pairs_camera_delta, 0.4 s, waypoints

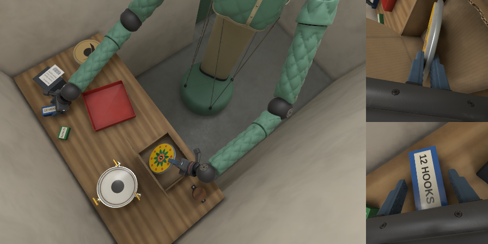R -719 -77 1171, -75 35 56, -26 -93 24, 70. L -57 199 1063, -77 -13 62, 51 46 73, 12. Base. Camera 2002, 9 -27 -96

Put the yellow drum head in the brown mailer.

R: position x=-13 y=+8 z=+16 rotation rx=+0.0 ry=+0.1 rz=+0.0 grip=-22 | L: position x=-6 y=+5 z=+20 rotation rx=-0.6 ry=+1.2 rz=-0.4 grip=+15 | base forward=+0 left=+0 turn_left=+0.0
